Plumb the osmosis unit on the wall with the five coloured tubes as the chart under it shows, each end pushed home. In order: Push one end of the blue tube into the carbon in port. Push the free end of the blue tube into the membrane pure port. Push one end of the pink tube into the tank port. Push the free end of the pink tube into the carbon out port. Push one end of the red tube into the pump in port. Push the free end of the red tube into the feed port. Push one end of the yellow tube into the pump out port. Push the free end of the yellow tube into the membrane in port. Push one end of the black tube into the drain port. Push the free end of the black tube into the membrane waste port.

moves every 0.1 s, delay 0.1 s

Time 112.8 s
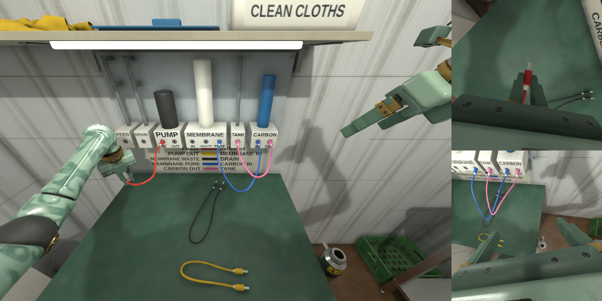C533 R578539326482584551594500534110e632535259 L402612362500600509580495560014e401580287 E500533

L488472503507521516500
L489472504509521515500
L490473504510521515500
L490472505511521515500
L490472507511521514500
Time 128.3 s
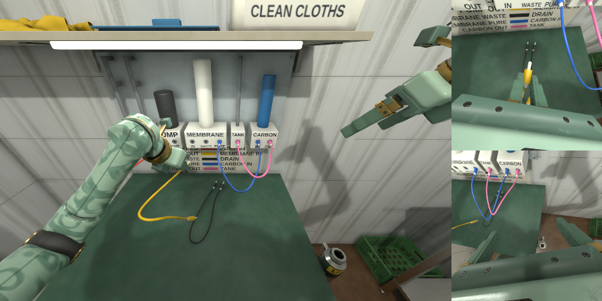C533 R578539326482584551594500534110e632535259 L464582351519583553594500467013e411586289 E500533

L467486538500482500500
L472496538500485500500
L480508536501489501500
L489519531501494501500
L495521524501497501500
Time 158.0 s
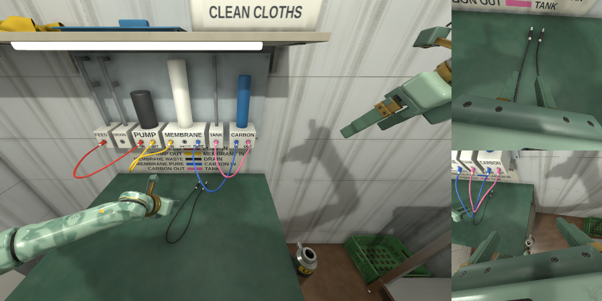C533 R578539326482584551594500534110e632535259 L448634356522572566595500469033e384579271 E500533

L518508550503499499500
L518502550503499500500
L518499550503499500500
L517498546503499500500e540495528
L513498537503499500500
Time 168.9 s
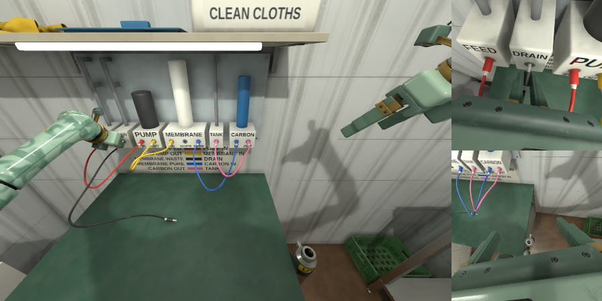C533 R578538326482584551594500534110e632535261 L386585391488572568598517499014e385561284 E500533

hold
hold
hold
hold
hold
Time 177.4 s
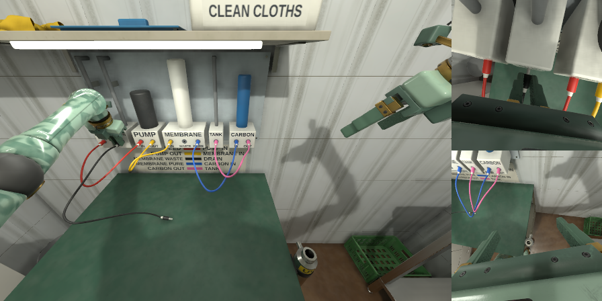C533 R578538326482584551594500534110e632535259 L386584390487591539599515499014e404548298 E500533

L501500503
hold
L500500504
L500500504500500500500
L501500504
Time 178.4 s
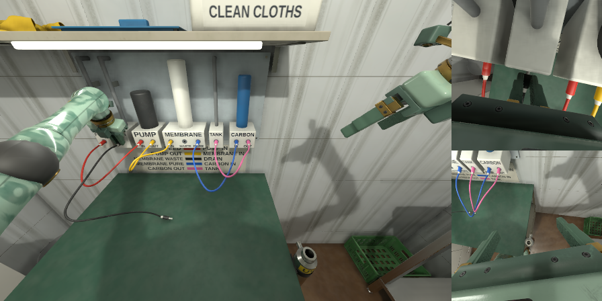C533 R578538326482584551594500534110e632535260 L386584391486592537599515499014e411544302 E500533

hold
L501501503
hold
hold
hold
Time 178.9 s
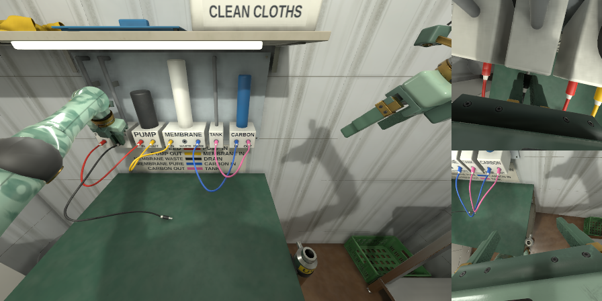C533 R578538326482584551594500534110e632535260 L386584391486592537599515500014e413542302 E500533

hold
L500501501500500500500
hold
hold
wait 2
L500501502
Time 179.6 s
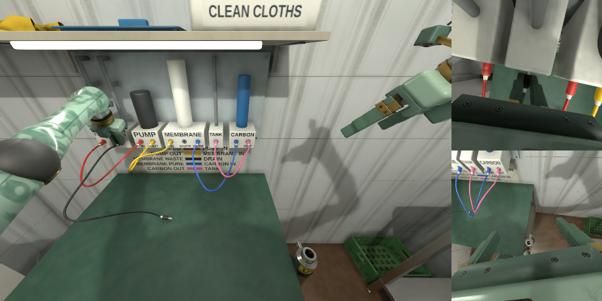C533 R578538326482584551594500534110e632535259 L386584391486592536599515500014e412543302 E500533

L500501503e512492504
Le514491504
hold
L500501503
hold
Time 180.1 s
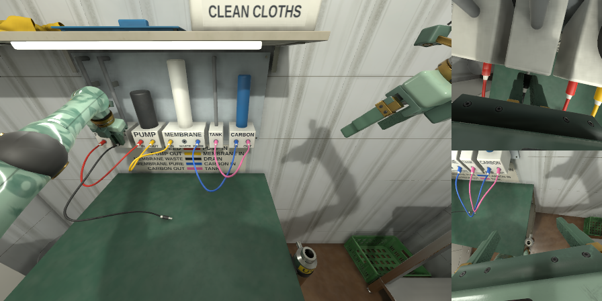C533 R578538326482584551594500534110e632535260 L386584391486592536599515499014e416540303 E500533

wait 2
Le491507497
L500502500e478516492
L500501496e466525487
L500501493e475520489
L501501491500500500500e485513494
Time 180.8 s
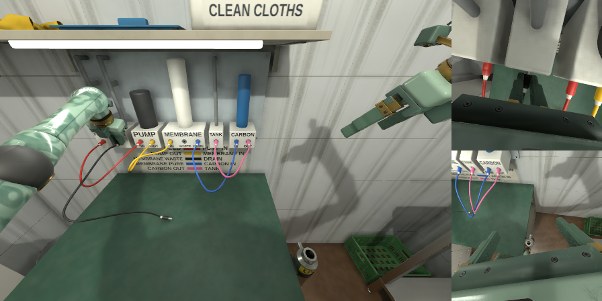C533 R578538325482584551594500534110e633535259 L387584390486592537599515500014e409545299 E500533

L501501491e492508496
L500501494
hold
L500500500
hold
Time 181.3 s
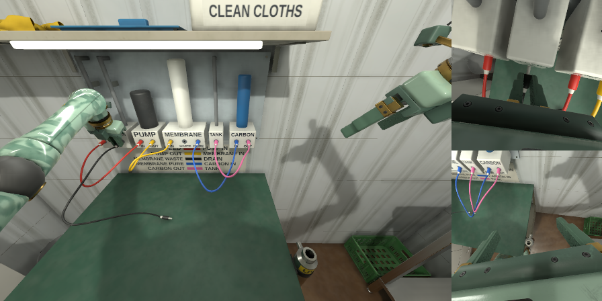C533 R578539326482584551594500534110e632535259 L386585388486592537599515500014e404549298 E500533

hold
hold
L500500497503501500500
L501501494506502500500
L502501489510502500500
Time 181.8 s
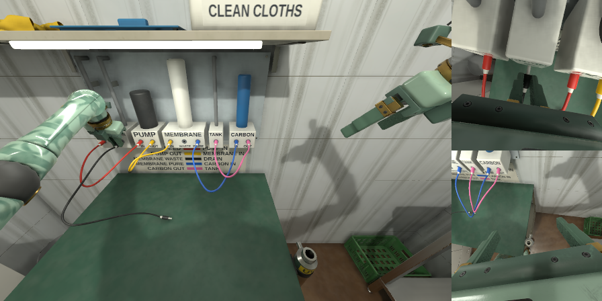C533 R578539326482584551594500534110e632535259 L386585387486591540599516499014e402551296 E500533

L504500487512502500500
L505499487512503500500
L504500489510503500500
L503500492508502500500
L502500494506501500500
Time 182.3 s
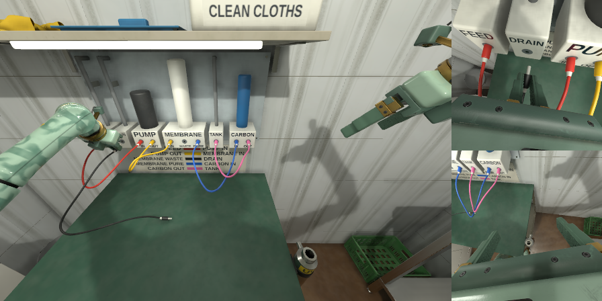C533 R578539326482584551594500534110e632535259 L388585382487580558598517499014e386562282 E500533

L501499496503501500500
hold
hold
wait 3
L501500500
hold
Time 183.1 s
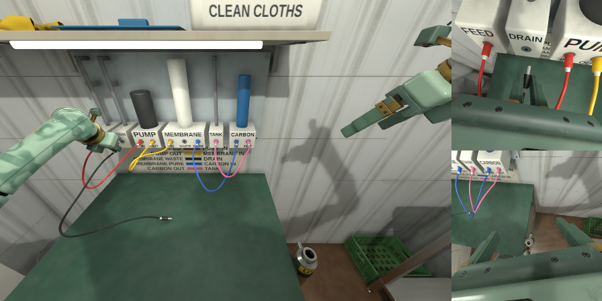C533 R578539326482584551594500534110e632535259 L389585380487578562598517498014e383563278 E500533

hold
hold
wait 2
L502499500 B500502500
L504499499 B500504500
L505500499 B500506500
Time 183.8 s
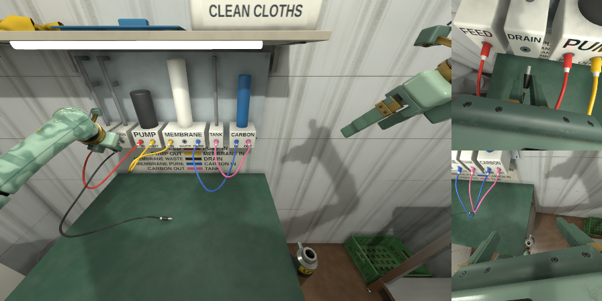C533 R578539326482584551594500534110e632535259 L389585381487578562598517498014e383563279 E500533

L506500499 B501507500
L509500499 B501509500
L511500499 B501511500
L511500499 B500512500
L512499499 B500513500
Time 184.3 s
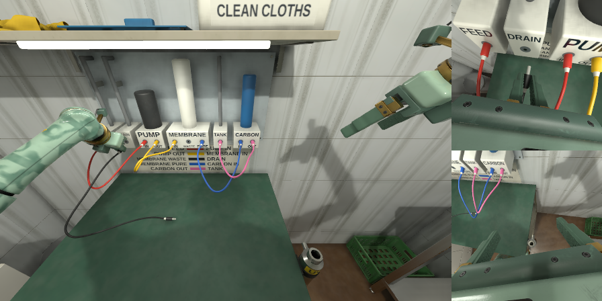C533 R578539326482584551594500534110e633535259 L394585380487578561598518498014e384564279 E500533

L514499498 B501514500
L515499498 B501515500
L515500499 B501516500
L515500499 B501516500
L515499498 B501515500
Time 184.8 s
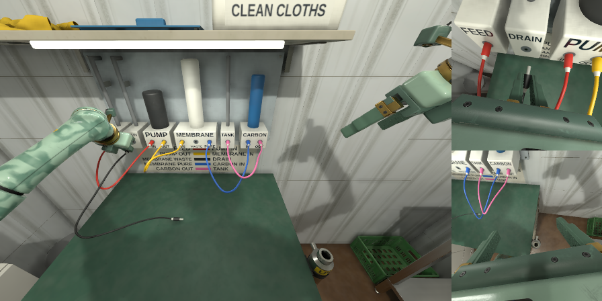C533 R578539326482584551594500534110e633535259 L402585380487578562598518498014e386565281 E500533

L515499498 B501515500
L515499499 B501515500
L514500499 B501514500
L512500499 B501513500
L512499499 B501512500
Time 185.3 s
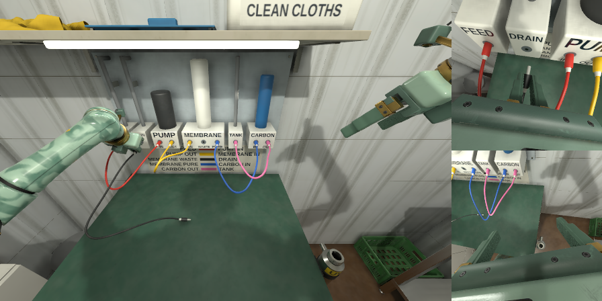C533 R578538326482584551594500534110e633535259 L410585379487578561598518498014e389565283 E500533

L511499499 B500511500
L509499499 B500509500
L507499498 B500508500
L506499499 B501506500
L504500500 B501504500
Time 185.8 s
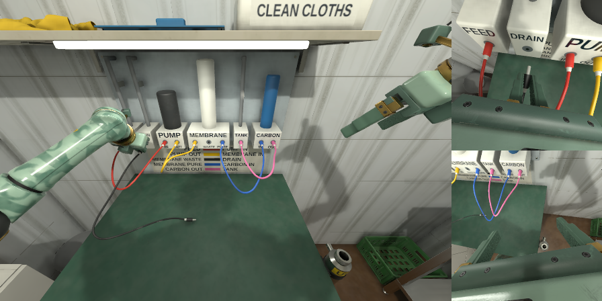C533 R578539326482584551594500534110e633535259 L415585379487578561598518498014e390566285 E500533

hold
L501499499
hold
hold
hold
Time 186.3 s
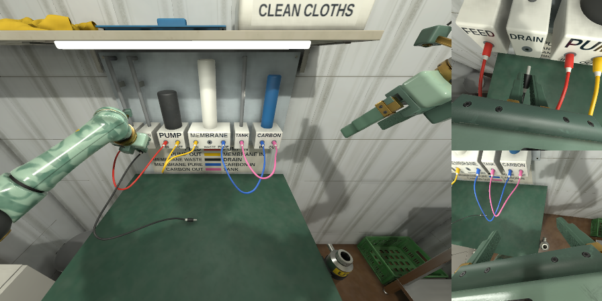C533 R578539326482584551594500534110e632535259 L416585379487578561598518498014e390566285 E500533

hold
L500499500497499500500
L500499500493499500500
L500500500491498500500
L500499500490498500500
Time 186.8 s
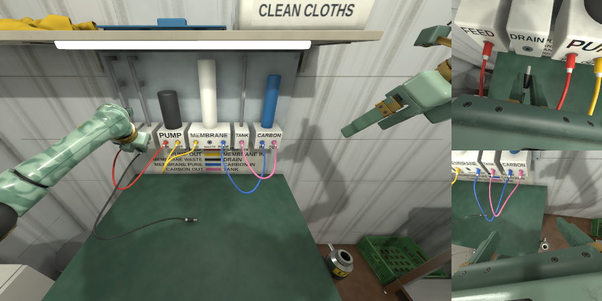C533 R578539326482584551594500534110e632535259 L416585379487582556598517498014e392564287 E500533

L500499500490498500500
L500499500490498501500
L500499500492498501500
L500498500494498500500
hold
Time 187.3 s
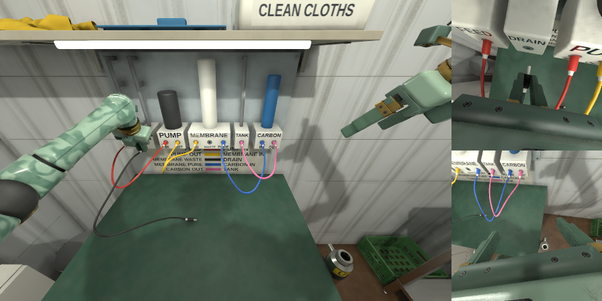C533 R578539326482584551594500534110e632535259 L416585379484590540598517499014e399560293 E500533

hold
hold
hold
hold
hold
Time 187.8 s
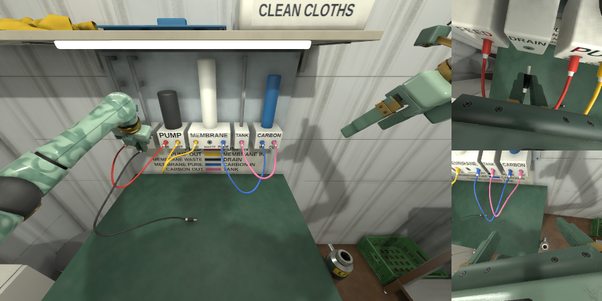C533 R578539326482584551594500534110e632535259 L416584379484591539598517499014e400559294 E500533

L499498501
L499497503
L499496504
L499496504
L499496504
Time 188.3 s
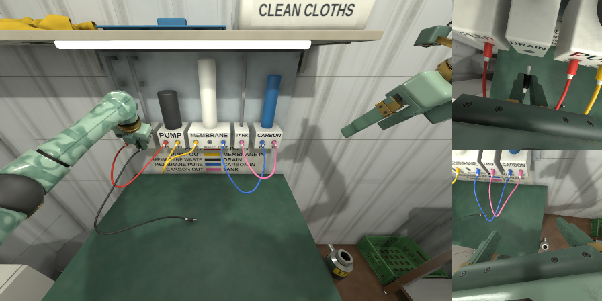C533 R578539326482584551594500534110e632535259 L415583381484591539598517499014e401558295 E500533

L498496504
L498496504
L499498504
L499500504
L499502504
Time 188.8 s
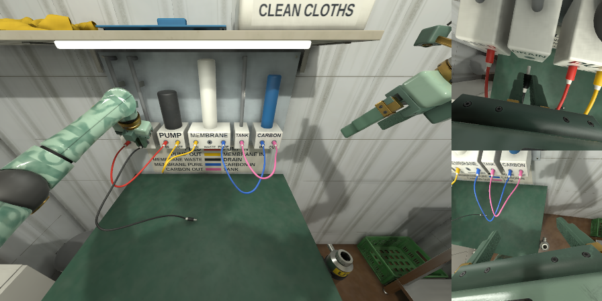C533 R578539326482584551594500534110e632535259 L415582383484591539599517499014e403556296 E500533

L499502504
L499502504
L499502504
L499502504
L499502504
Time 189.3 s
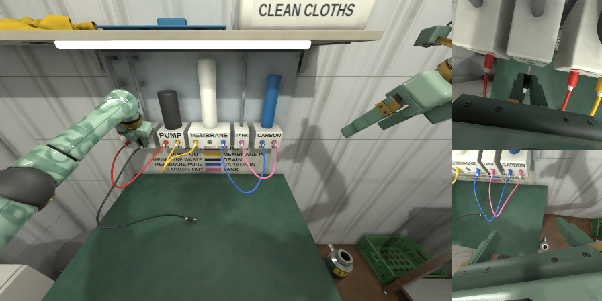C533 R578539326482584551594500534110e632535259 L414584386484591539598517499014e405556298 E500533

L499502504
L499502504
L499502505
L500500499
hold
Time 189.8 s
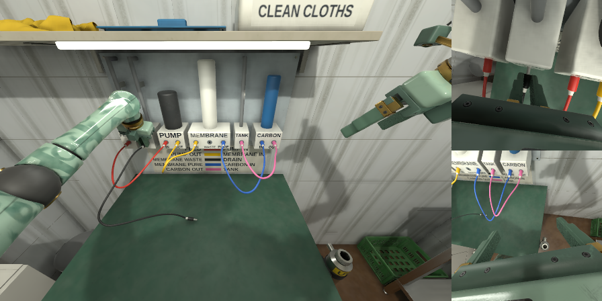C533 R578538326482584551594500534110e632535260 L414584388485591539599517499014e407555299 E500533

hold
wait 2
L500499500
hold
L500499500
L500499501
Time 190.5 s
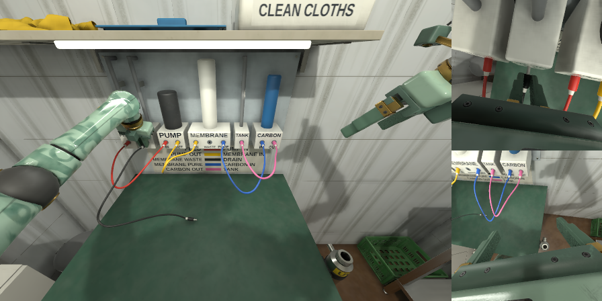C533 R578539326482584551594500534110e632535259 L414584387484591539598517499014e407556298 E500533

hold
L500500501
L500500502
hold
hold
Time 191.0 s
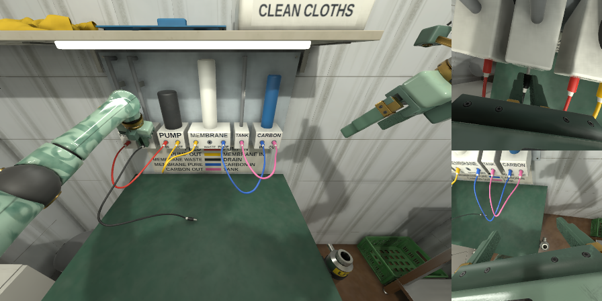C533 R578539326482584551594500534110e632535259 L414584388484591539599517499014e407555299 E500533

hold
L500500501
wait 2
L500500501
L500500502
hold
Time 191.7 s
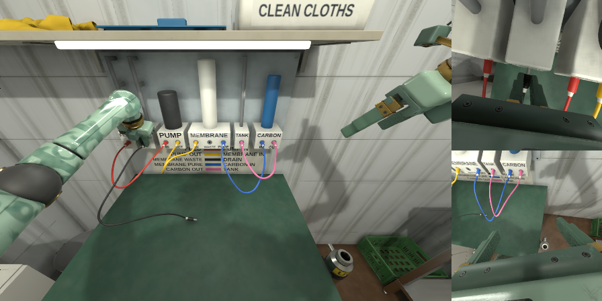C533 R578538326482584551594500534110e632535259 L414584388484591539599517499014e408555299 E500533

hold
L500501501
L499501501
L500500502
L500499502
L500499503
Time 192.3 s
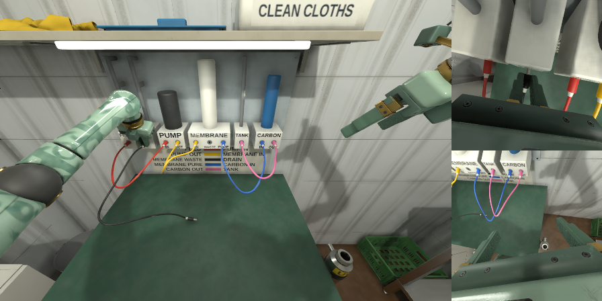C533 R578538326482584551594500534110e632535259 L414584389485591538599517499014e408555300 E500533

hold
hold
L500500503
L500500503500500500500
L500500503499500500500
